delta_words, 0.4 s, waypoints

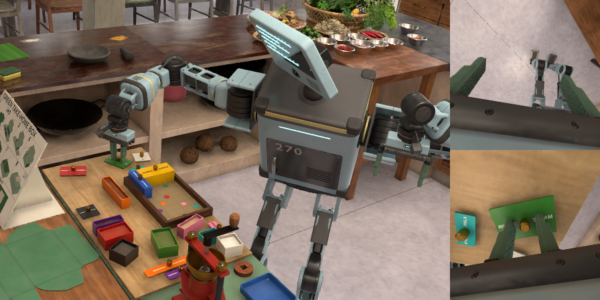R -292 1041 1770, 0 100 2, -89 -1 46, 30. L 560 772 1336, -1 100 -1, -94 0 33, 110. Base. Camera 1875, 5 48 88, 100 -9 0

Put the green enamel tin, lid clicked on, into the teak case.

R right 0 close 30 L right 0 B500500500
